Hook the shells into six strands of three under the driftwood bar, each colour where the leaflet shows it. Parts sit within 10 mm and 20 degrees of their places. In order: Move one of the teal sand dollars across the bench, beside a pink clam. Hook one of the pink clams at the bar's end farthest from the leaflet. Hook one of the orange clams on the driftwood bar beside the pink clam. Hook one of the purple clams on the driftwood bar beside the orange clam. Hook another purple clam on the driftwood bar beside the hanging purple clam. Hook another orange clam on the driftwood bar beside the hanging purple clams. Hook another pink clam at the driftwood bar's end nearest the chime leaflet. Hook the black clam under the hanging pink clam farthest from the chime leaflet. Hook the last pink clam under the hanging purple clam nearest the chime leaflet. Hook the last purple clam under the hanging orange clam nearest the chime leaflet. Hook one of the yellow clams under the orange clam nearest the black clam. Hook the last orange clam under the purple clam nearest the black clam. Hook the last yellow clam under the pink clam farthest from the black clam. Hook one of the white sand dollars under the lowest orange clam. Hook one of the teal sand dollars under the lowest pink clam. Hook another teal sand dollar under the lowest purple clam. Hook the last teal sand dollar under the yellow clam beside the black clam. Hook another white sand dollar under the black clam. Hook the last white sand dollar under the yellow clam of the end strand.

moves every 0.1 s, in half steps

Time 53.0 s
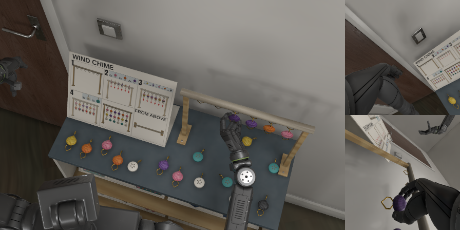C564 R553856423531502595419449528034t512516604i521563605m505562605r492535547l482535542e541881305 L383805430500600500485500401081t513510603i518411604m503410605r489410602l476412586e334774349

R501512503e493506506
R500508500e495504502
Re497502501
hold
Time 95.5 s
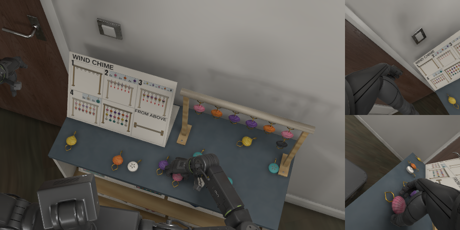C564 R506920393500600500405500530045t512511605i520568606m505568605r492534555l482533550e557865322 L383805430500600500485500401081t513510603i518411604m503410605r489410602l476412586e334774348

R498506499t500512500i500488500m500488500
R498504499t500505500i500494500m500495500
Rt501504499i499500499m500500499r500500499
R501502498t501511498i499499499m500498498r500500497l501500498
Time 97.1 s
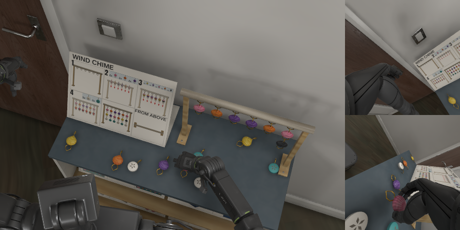C564 R515906399511593534405500530034t513516604i520563605m505563605r492534548l482535543e564856314 L383805430500600500485500401081t513510603i518411604m503410605r489410602l476412586e334774348

R548456519546500485500
R550456520546500485500
R551456518546502485500t500515497r500501499
R551456518547502483500
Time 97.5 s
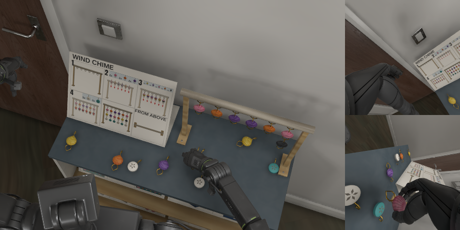C564 R523898404518580557405500531034t513516604i520563605m505563605r491535547l482535543e568848308 L383805430500600500485500401081t513510603i518411604m503410605r489410602l476412586e334774348

R552458516547500483500
R552458516547500483500
R553458514546500485500
R553458514546500485500
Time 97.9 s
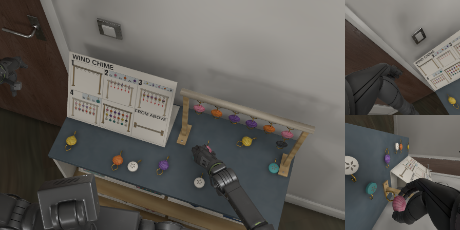C564 R532891407525561575405500531034t512516604i520563605m505563605r491536547l482535543e570840304 L383805430500600500485500401081t513510603i518411604m503410605r489410602l476412586e334774349

R552458512546500485500
R553458513547500483500
R553458513545500483500
R555458513545502483500
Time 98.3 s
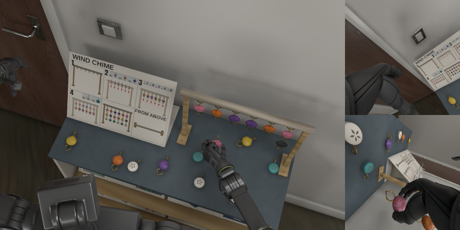C564 R541883410528537588405500530034t512516604i520563605m505563605r491536547l482535543e570838299 L383805430500600500485500401081t513510603i518411604m503410605r489410602l476412586e334774349

R554462515546502485500e488526482
R553466519546502485500
R545474522543502486500
R533482525539500486500
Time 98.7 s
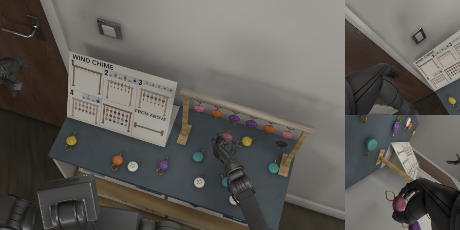C564 R550877414531512594405500531034t512516604i520563605m505563605r491536547l482535543e569842297 L383805430500600500485500401081t513510603i518411604m503410605r489410602l476412586e334774349

R519490521531500490500
hold
hold
hold
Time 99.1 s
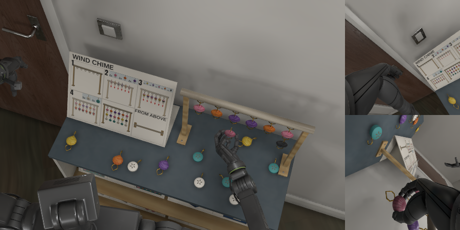C564 R551876417531501595405500531034t512516604i520563605m505563605r491536547l482535543e567847299 L383805430499600500485500401081t513510603i518411604m503410605r489410602l476412586e334774349

hold
hold
R504498511503500497500
R508500521
R510500526503500497500
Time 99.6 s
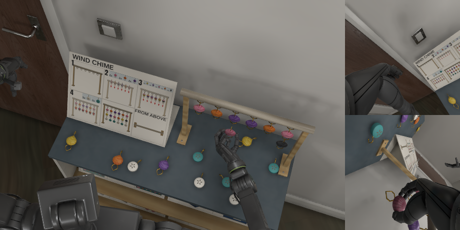C564 R552876418531499595405500531034t512516604i520563605m505563605r491536547l482535543e567847300 L383805430500600500485500401081t513510603i518411604m503410605r489410602l476412586e334774349

R509500524
R507502518e506496527
R505504513
R505508509
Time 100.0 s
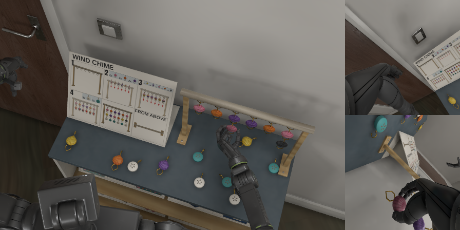C564 R553876422531498595405501531034t512516604i520563605m505563605r491536547l482535543e567848304 L383805430499600500485500401081t513510603i518411604m503410605r489410602l476412586e334774349

R501510507
R498510504
R497512501
hold
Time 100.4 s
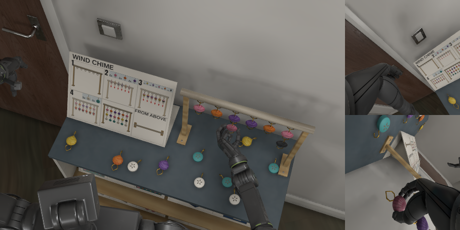C564 R553878423531498595405501531034t512516604i520563605m505563605r491536547l482535543e567849306 L383805430499600500485500401081t513510603i518411604m503410605r489410602l476412586e334774348

R497504497
hold
hold
hold
